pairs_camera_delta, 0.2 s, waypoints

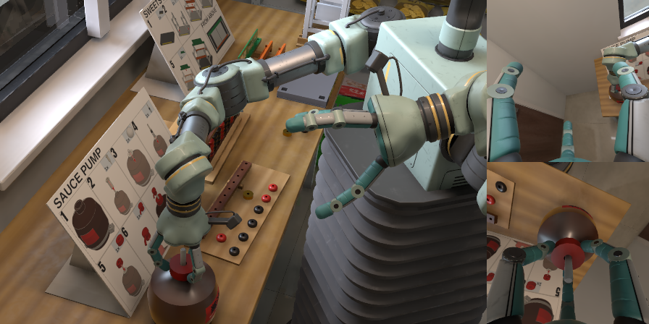R -112 193 1216, -6 77 63, -46 54 -71, 46, tips 0 -31 146, 27 16 146, -27 16 146. L 86 -14 854, -95 26 17, -1 -58 81, 142, tips 0 82 147, 71 -41 147, -71 -41 147. Base. Camera 1079, 6 -77 -63

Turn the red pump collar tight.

R: position x=+0 y=-1 z=-1 rotation rx=+0.3 ry=-2.7 rz=-2.2 grip=-14 thumb thumb_x=+0 thumb_y=+3 thumb_z=-1 index index_x=-5 index_y=-2 index_z=-1 middle middle_x=+4 middle_y=-3 middle_z=-1 | L: position x=+0 y=+0 z=+0 rotation rx=-0.1 ry=+0.0 rz=-0.1 | base forward=+0 left=+0 turn_left=+0.0
